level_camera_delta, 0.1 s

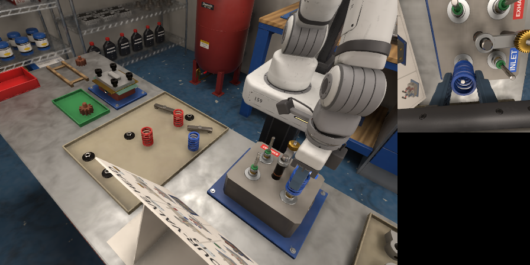R 245 407 307, 0 100 0, 65 0 76, 35. Base. Camera 570, 4 68 73, 100 -6 0

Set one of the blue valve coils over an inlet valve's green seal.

R500515500500500500465
